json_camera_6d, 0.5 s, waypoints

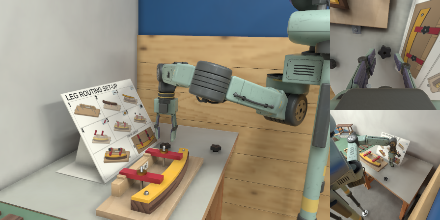R 2 99 1153, -2 97 23, -96 -8 25, 49. Base. Camera 424, 2 -97 -23
{"arm": {"position": [0.002, 0.099, 1.153], "rotation": [-0.266, 0.218, -0.939, -0.964, -0.081, 0.254], "gripper": 0.049}, "base": [0.000, 0.000, 0.000]}

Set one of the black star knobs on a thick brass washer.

{"arm": {"position": [0.000, 0.130, 1.160], "rotation": [-0.245, 0.219, -0.944, -0.969, -0.077, 0.233], "gripper": 0.049}, "base": [0.000, 0.000, 0.000]}
